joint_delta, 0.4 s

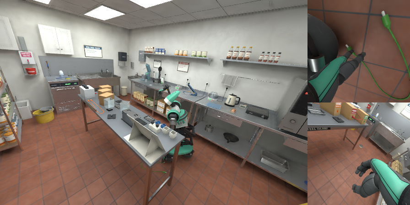R joints 126 71 -36 116 -88 116 -126, 468 -300 995, 3 14 -99, 98 -18 0, 31, tips 15 24 124, 24 70 125, 6 70 125, -10 40 66, -21 39 60. L joints 20 30 -64 42 -104 -13 10, 260 323 99, 82 13 -55, 48 35 80, 47, tips 69 -88 87, 34 -147 93, 6 -154 102, -23 -148 94, -49 -124 81. Torso joints 16. Base. Camera 141 1698 1679, 19 -90 -38, -96 -25 9

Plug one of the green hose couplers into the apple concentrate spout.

R500500500500500500500501t500500500i500500500m500500500l500500500 L505491470479481475547501i499500501m500497496r500500500l500500500 B500500500
